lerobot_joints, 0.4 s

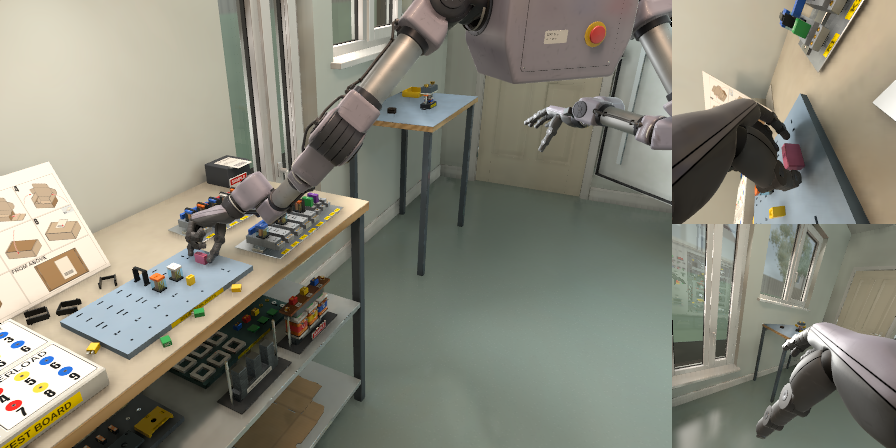R joints -46 11 139 17 -26 17, 316 -239 211, 45 38 -81, 89 -17 42, 96, tips 15 -12 123, 26 105 124, 5 106 125, -16 106 122, -40 102 103. L joints -23 45 59 -17 -44 73, 177 784 38, -39 42 -82, -60 -79 -11, 27, tips 15 -15 125, 23 -77 126, 5 -38 95, -11 -40 66, -27 -38 59. Torso joints 641. Base. Camera -992 694 655, 88 -20 -44, -24 -97 -3
{"right_j1.pos": -45.8, "right_j2.pos": 11.4, "right_j3.pos": 138.7, "right_j4.pos": 17.2, "right_j5.pos": -25.9, "right_j6.pos": 17.0, "right_grip.pos": 100, "right_thumb_x.pos": 15.0, "right_thumb_y.pos": -12.1, "right_thumb_z.pos": 123.1, "right_index_x.pos": 25.9, "right_index_y.pos": 105.5, "right_index_z.pos": 124.4, "right_middle_x.pos": 5.0, "right_middle_y.pos": 106.4, "right_middle_z.pos": 125.3, "right_ring_x.pos": -16.1, "right_ring_y.pos": 106.2, "right_ring_z.pos": 121.7, "right_little_x.pos": -39.7, "right_little_y.pos": 102.0, "right_little_z.pos": 103.2, "left_j1.pos": -23.0, "left_j2.pos": 44.8, "left_j3.pos": 59.2, "left_j4.pos": -17.2, "left_j5.pos": -44.4, "left_j6.pos": 72.6, "left_grip.pos": 29, "left_thumb_x.pos": 14.6, "left_thumb_y.pos": -15.4, "left_thumb_z.pos": 124.8, "left_index_x.pos": 23.2, "left_index_y.pos": -77.4, "left_index_z.pos": 125.6, "left_middle_x.pos": 5.0, "left_middle_y.pos": -38.2, "left_middle_z.pos": 94.8, "left_ring_x.pos": -11.3, "left_ring_y.pos": -40.1, "left_ring_z.pos": 66.5, "left_little_x.pos": -27.1, "left_little_y.pos": -38.0, "left_little_z.pos": 59.0, "t1.pos": 641.2, "forward.pos": 0.0, "left.pos": 0.0, "turn_left.pos": 0.0}

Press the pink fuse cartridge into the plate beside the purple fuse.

{"right_j1.pos": -45.7, "right_j2.pos": 11.4, "right_j3.pos": 138.7, "right_j4.pos": 17.3, "right_j5.pos": -26.0, "right_j6.pos": 16.9, "right_grip.pos": 100, "right_thumb_x.pos": 15.0, "right_thumb_y.pos": -12.0, "right_thumb_z.pos": 123.1, "right_index_x.pos": 25.9, "right_index_y.pos": 105.4, "right_index_z.pos": 124.4, "right_middle_x.pos": 5.0, "right_middle_y.pos": 106.3, "right_middle_z.pos": 125.3, "right_ring_x.pos": -16.1, "right_ring_y.pos": 106.2, "right_ring_z.pos": 121.8, "right_little_x.pos": -39.7, "right_little_y.pos": 102.0, "right_little_z.pos": 103.2, "left_j1.pos": -23.0, "left_j2.pos": 44.8, "left_j3.pos": 59.1, "left_j4.pos": -17.2, "left_j5.pos": -44.4, "left_j6.pos": 72.5, "left_grip.pos": 15, "left_thumb_x.pos": 15.6, "left_thumb_y.pos": -22.4, "left_thumb_z.pos": 124.8, "left_index_x.pos": 21.9, "left_index_y.pos": -63.2, "left_index_z.pos": 125.3, "left_middle_x.pos": 5.0, "left_middle_y.pos": -38.8, "left_middle_z.pos": 103.3, "left_ring_x.pos": -11.3, "left_ring_y.pos": -39.9, "left_ring_z.pos": 66.1, "left_little_x.pos": -27.2, "left_little_y.pos": -38.0, "left_little_z.pos": 59.1, "t1.pos": 641.2, "forward.pos": 0.0, "left.pos": 0.0, "turn_left.pos": 0.0}
